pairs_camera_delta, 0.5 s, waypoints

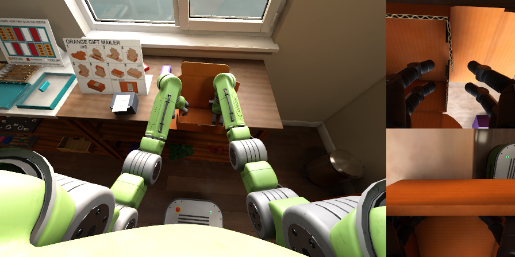R 129 -58 830, -1 52 86, -10 85 -51, 85, tips 18 -50 147, 18 51 146, -18 51 146, -18 -49 146. L -82 -97 801, 3 26 96, -100 -8 5, 46, tips 19 32 147, 18 -31 147, -18 -31 146, -18 31 146. Base. Head 4 59. Camera 698, 0 -52 -86

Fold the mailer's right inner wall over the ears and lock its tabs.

R: position x=+2 y=+10 z=+11 rotation rx=-0.2 ry=+0.3 rz=-0.1 grip=-3 thumb thumb_x=+0 thumb_y=-1 thumb_z=+0 index index_x=+0 index_y=-4 index_z=+1 middle middle_x=+0 middle_y=-6 middle_z=+1 ring ring_x=+0 ring_y=-2 ring_z=+1 | L: position x=-20 y=-21 z=-34 rotation rx=-0.1 ry=+2.9 rz=+12.8 grip=+38 thumb thumb_x=+0 thumb_y=+19 thumb_z=+0 index index_x=+0 index_y=-19 index_z=+0 middle middle_x=+0 middle_y=-19 middle_z=+0 ring ring_x=+0 ring_y=+19 ring_z=+0 | base forward=+1 left=+0 turn_left=+0.0 | head pan=-0.1 tilt=-0.1
